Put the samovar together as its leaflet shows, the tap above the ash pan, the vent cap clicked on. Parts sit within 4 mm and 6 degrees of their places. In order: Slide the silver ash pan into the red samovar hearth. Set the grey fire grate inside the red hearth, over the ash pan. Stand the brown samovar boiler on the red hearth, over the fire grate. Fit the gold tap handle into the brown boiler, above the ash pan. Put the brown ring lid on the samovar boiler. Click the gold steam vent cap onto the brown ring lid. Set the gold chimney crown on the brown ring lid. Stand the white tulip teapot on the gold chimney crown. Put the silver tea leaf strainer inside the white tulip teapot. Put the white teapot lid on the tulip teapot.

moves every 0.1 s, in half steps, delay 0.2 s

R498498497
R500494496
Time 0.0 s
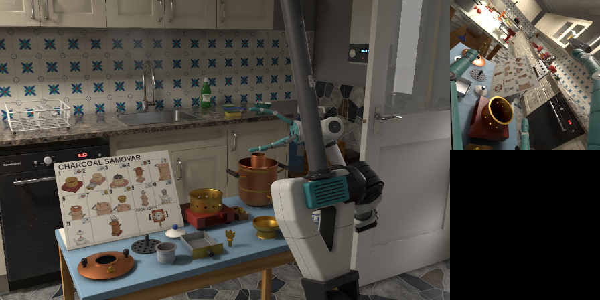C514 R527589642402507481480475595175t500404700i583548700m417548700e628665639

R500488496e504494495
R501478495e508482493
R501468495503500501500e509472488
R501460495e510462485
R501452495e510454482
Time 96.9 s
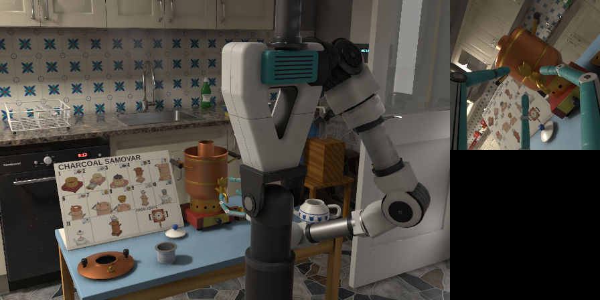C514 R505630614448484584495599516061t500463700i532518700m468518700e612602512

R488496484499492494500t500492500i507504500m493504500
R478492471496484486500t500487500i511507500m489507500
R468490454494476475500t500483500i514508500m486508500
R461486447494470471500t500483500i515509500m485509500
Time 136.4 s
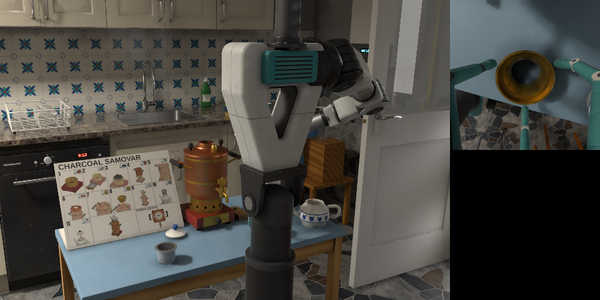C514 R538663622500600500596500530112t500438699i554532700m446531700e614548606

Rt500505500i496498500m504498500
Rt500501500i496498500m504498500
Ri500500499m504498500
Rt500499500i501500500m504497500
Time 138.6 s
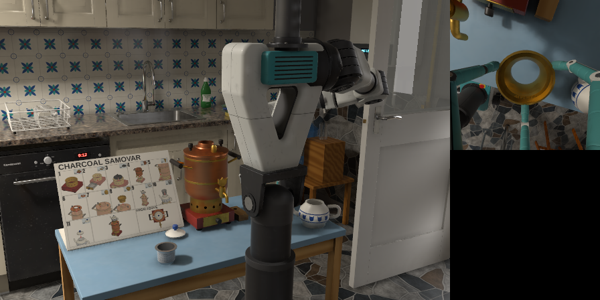C514 R531637625500600500596500529097t500445699i549529699m454526699e615540608

R454368521e470462523
R456368520
R455368522
R453370523
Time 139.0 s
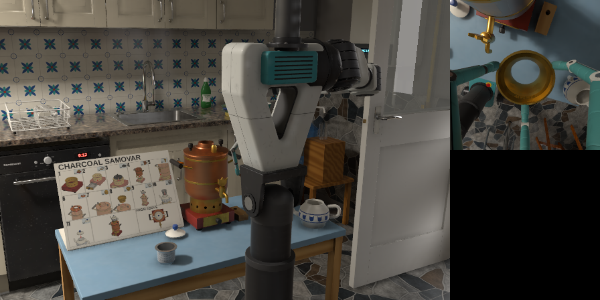C514 R524615629500600500596500528097t500445699i549529699m454526699e611534611

R447374525502502499500
R440378529
R431386532
R420398541500502500500
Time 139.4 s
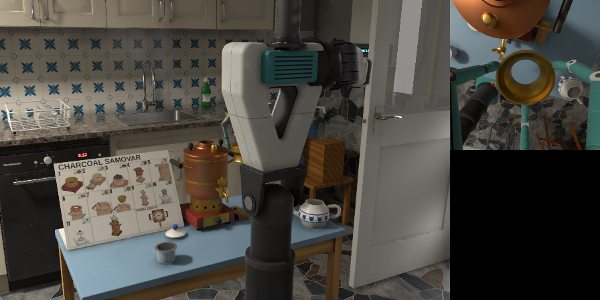C514 R516593634500600500596500527097t500445699i549529699m454526699e604528616

R407416547
R395446554
R390474557
R397500553
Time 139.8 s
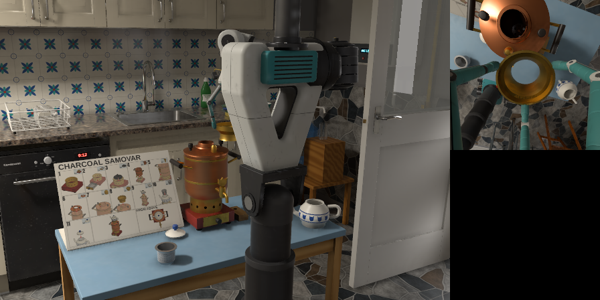C514 R502577642500600500596500526097t500445699i549529699m454526699e589522621

R413518546
R441532531m515492499
R467538515503502501500
R487528506
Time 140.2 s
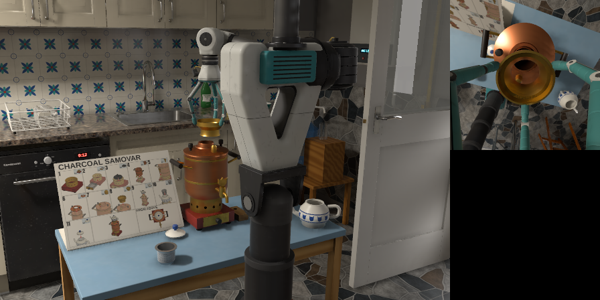C514 R485578651500600499596500526097t500445699i549529699m454526699e569521624

R497514499
hold
hold
hold
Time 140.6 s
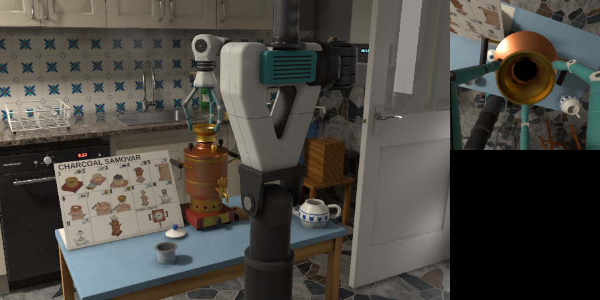C514 R482582653500600500597500525097t500445699i549529699m455527699e565523624

hold
hold
hold
R499496494
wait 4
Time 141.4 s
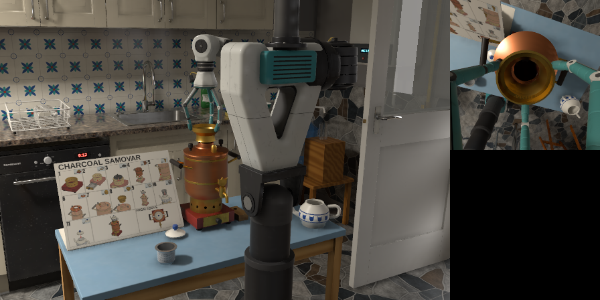C514 R482583653500600500597500525097t500445699i549529699m455527699e566523624

R500500496503500501500
R501504495
R501508495504500502500
R502510496
R501510497
R500510496
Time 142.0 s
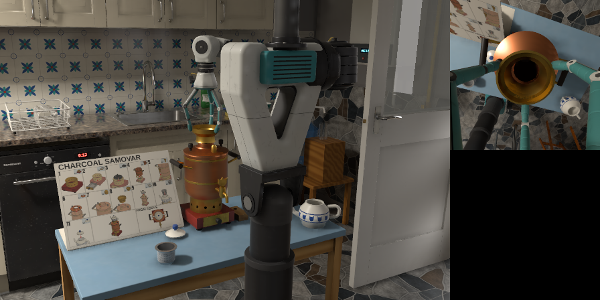C514 R482584652499600501597500525097t500445699i549529699m455527699e566523624

R500512496
R500512496
R500510496
R498508497
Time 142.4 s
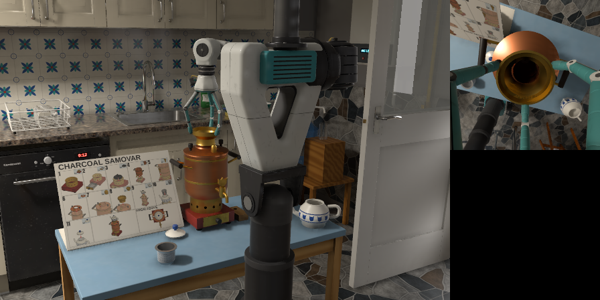C514 R482586652499600502597501525097t500445699i549529699m455527699e567525624

R498504497
Rt499511500i484491499
R500496496
hold
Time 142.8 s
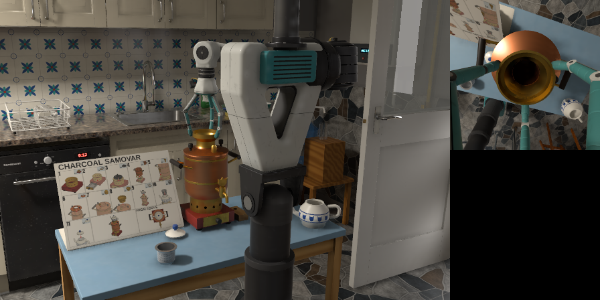C514 R482588652499600502597501525097t500445699i549529699m455527699e567525624

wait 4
R501498497t499509500i488493500m512493500
Rt500503500i495497500m504497500
Rt500499500i501500500m499500500
Rt500499500i501501500m499501500
Rt500498500i501501500m499501500
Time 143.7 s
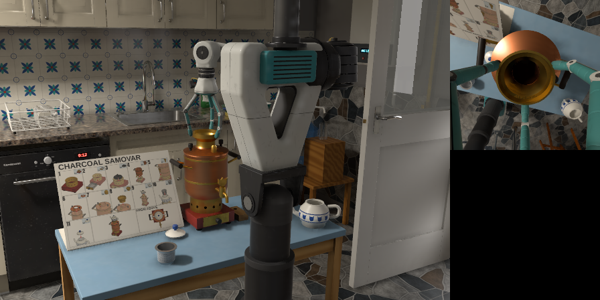C514 R482588652499600502597501526098t500444699i550529700m454527700e567525624

Rt500498500i502501500m498502500
Rt500495500i504502500m495503500
Rt500494500i506503500m491505500
Ri504502500
Ri501500500m496502500
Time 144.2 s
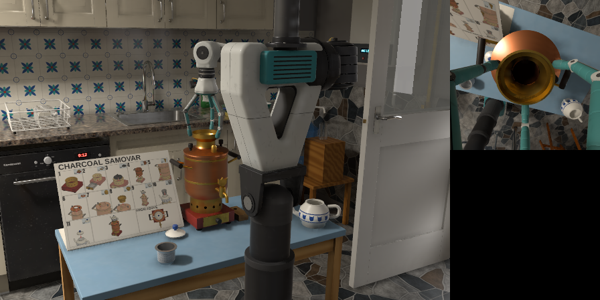C514 R482588652499600502597501525105t500440699i552531700m451529699e568525624

R498496497
R498486497
R498472497
R500458496
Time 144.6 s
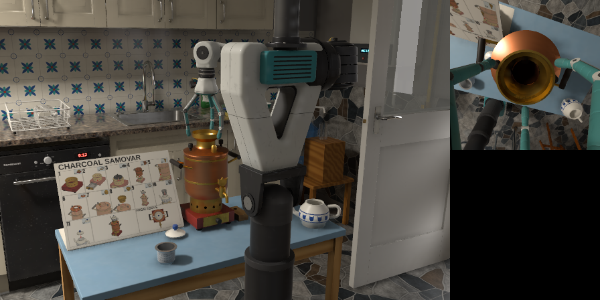C514 R482588652499600502597501525116t500436699i556532700m445532700e568525624

R500454496
R500464496
hold
hold
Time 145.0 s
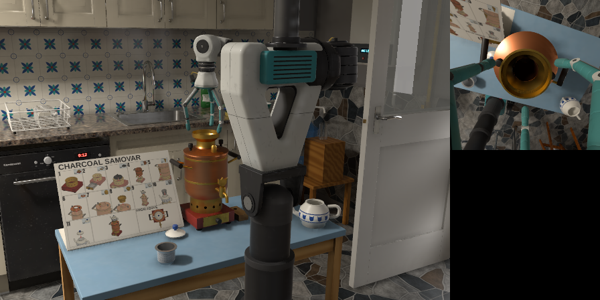C514 R482582652499600502597501525116t500436699i556532700m445532700e567523624

hold
R530494496498500504500t500498500i502501500m498501500
R564488494499500510500t500492500i506504500m493503500
R606488494496502516500t500491500i508504500m492504500
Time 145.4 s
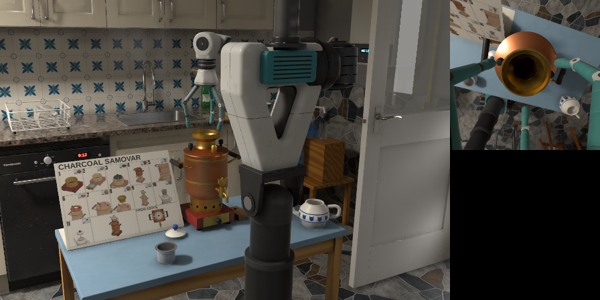C514 R482580652499600502597501525116t500436699i556532700m445532700e567522624

R630492494496502521500
R641506494495502522500
R640518495495502522500
R636530493495502522500
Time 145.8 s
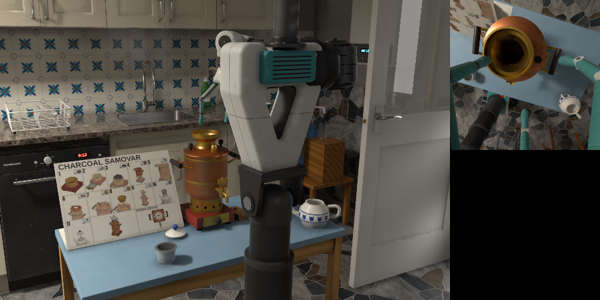C514 R499579652489599500596510525133t500427699i563536700m437536700e585524622

R630540491493502523500
R626552492493502523500
R621564492493502523500
R618572494495502522500
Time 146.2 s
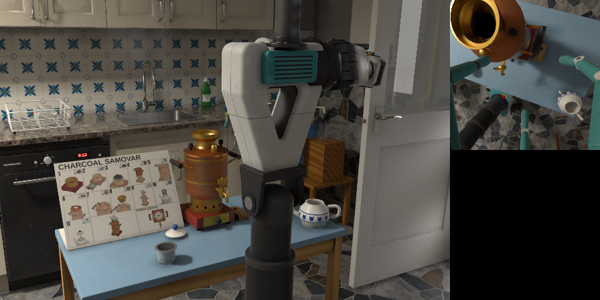C514 R521585651476597497594524523134t500427699i564536700m437536700e613527612

R616576495495502522500
R616578495495502522500
R615580493495502522500
R615582493496502524500
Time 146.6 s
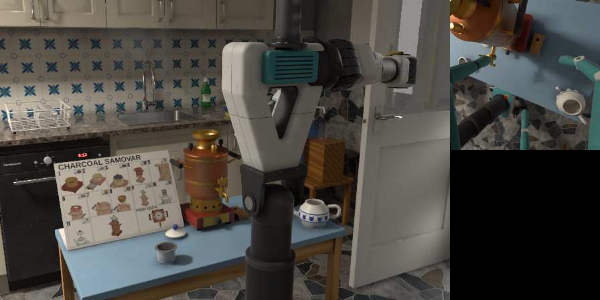C514 R541597650463593494590537521134t500427699i564536700m437536700e632526597

R614582494496502524500
R615582496496502524500
R615582496495502522500
R614582494495502522500
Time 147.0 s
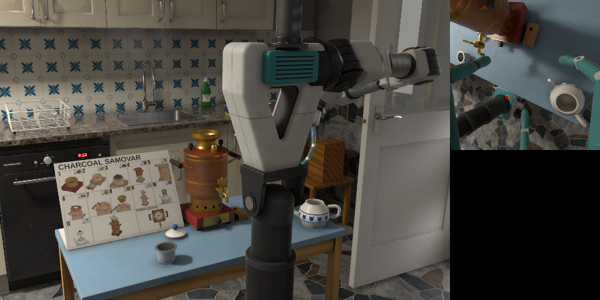C514 R560611650451587491585550519134t500427699i564536700m437536700e643522586

R612582493495502522500
R611584494496502524500
R609584495496502524500
R601584493496502521500
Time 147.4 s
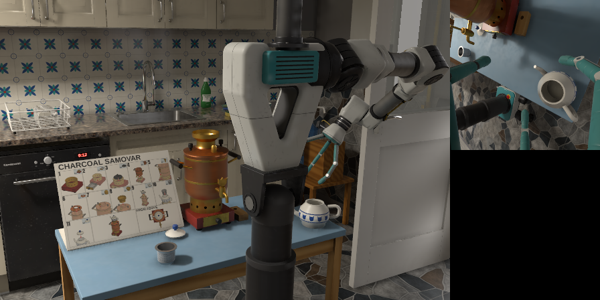C514 R579625649440579489577561516134t500427699i564536700m437536700e645521582

R587580494497502518500
R560572492498502515500
R533558492497502511500
R512534493
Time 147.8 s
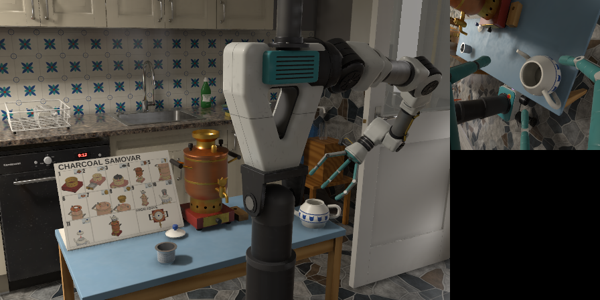C514 R595639649430570487569571513134t500427699i564536700m437536700e642529585

hold
R500500496
hold
R498498497500500500500
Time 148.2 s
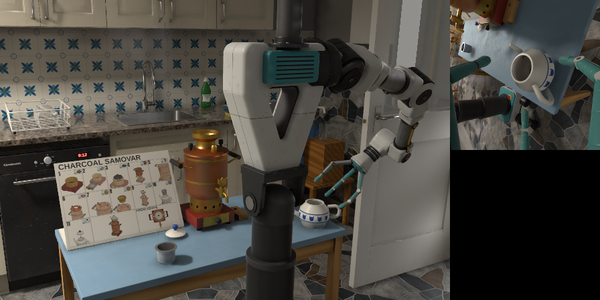C514 R598645648427567487566574511134t500427699i564536700m437536700e639537587

hold
R498496497
R498500497
R487516494500498500500e482524513
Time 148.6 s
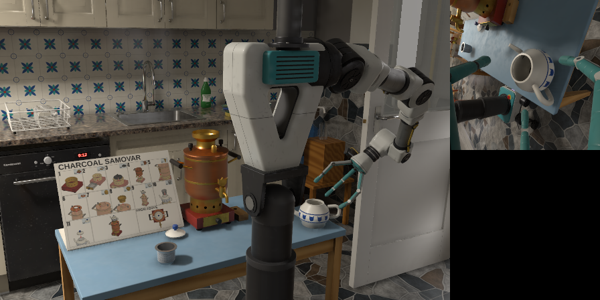C514 R598645648427567487566574511134t500427699i564536700m437536700e639537587

R474536492501496502500e473538517
R462550491501494502500
R459556490
R461560489
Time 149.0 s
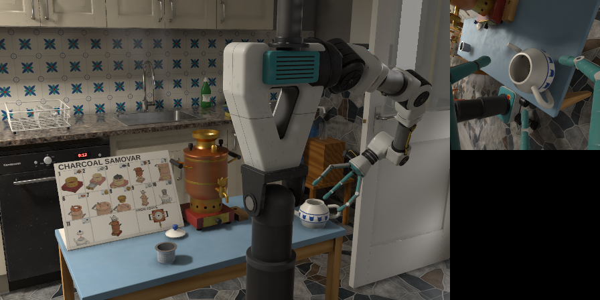C514 R595649648427567486566574512134t500427699i564536700m437536700e638539588

R461558489
R463552489
R468544489
R480528491
